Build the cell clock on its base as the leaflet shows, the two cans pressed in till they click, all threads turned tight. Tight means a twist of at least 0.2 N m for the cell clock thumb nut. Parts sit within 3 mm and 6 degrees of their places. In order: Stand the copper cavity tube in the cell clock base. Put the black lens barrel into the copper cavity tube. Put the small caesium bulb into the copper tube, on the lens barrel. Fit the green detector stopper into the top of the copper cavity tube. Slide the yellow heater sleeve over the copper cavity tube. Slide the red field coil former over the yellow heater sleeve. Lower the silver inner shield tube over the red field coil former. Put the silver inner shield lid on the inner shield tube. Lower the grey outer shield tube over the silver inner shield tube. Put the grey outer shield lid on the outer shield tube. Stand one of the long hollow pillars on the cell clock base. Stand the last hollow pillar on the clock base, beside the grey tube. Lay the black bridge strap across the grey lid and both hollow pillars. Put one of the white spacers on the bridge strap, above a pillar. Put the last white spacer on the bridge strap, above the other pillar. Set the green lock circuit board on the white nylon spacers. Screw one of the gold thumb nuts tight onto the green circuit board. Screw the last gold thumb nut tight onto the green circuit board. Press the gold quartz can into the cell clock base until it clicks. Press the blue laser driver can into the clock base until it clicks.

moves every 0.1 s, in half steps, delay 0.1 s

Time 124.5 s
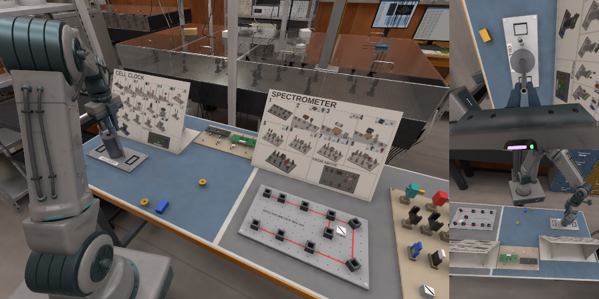C538 R392614419499600500544501590013e424521342

R500554500e507514523
R500540500
R500524500
R500512500
hold
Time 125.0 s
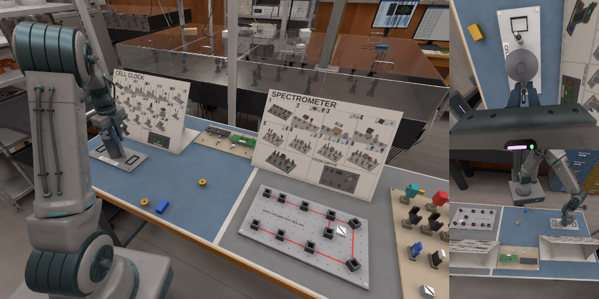C538 R393624419499600500544501590013e425524347

hold
R500502500500500500510
R500502500500500500508
hold
hold
R500494500
